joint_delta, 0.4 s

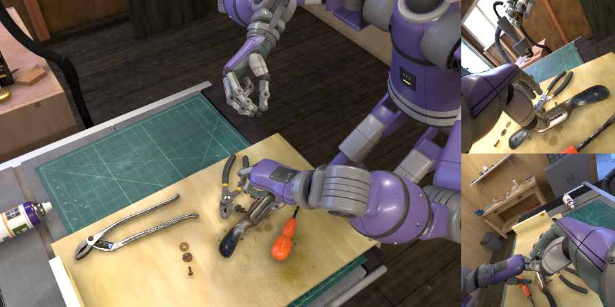R joints 108 45 -60 126 -128 66 -57, 533 4 1093, 19 85 -49, 95 -29 -14, 6, tips 16 35 124, 24 54 125, 7 58 126, -10 43 56. L joints 80 26 -20 90 79 -86 -37, 575 95 949, 9 -26 -96, -30 91 -28, 46, tips 15 -16 124, 24 -77 126, 6 -77 125, -10 -40 66. Torso joints 357. Camera 892 459 1618, -37 -55 -75, -84 55 1

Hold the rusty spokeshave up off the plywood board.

R481510530563489524605494t500512496i499497499m499491496r500500500 L497500500501499502499500t500500500m500500500r500500499
